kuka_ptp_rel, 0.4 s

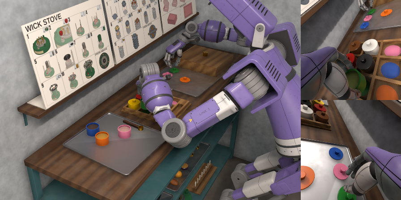R joints 96 57 -60 73 96 -63 -38, 610 -322 60, 0 1 -100, 71 71 0, 20, tips 15 30 125, 23 64 126, 7 64 125, -10 40 66. L joints 76 34 -34 107 59 -83 -2, 543 105 72, 0 0 -100, -69 73 0, 48, tips 15 -15 124, 24 -78 125, 6 -79 125, -10 -42 56. Torso joints 350. Base. Camera -150 1377 924, 40 -76 -51, -88 -47 1

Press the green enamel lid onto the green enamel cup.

R: PTP_REL {A1 -0.77, A2 -1.21, A3 1.35, A4 -7.17, A5 1.86, A6 -1.11, A7 -6.97}
R: GRIP(19.2)
L: PTP_REL {A1 -0.06, A2 0.01, A3 -0.02, A4 0.05, A5 -0.04, A6 0.04, A7 0.03}
L: GRIP(33.1)
